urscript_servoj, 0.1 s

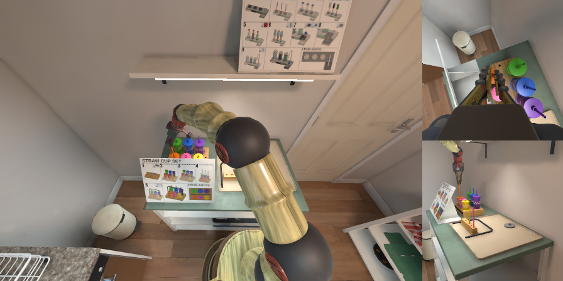R joints -31 14 33 72 26 42 -57, 614 445 275, 14 43 -89, 95 -32 0, 6. Torso joints 276. Base. Camera 57 197 916, 67 0 -75, 1 -100 0
servoj([-0.5388, 0.2480, 0.5794, 1.2600, 0.4544, 0.7363, -0.9981])
rq_move(243)
set_torso([0.276])
set_base([0.000, 0.000, 0.0000])

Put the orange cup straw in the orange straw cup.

servoj([-0.5386, 0.2521, 0.5914, 1.2645, 0.4636, 0.7182, -1.0114])
rq_move(255)
set_base([0.000, 0.000, -0.0001])
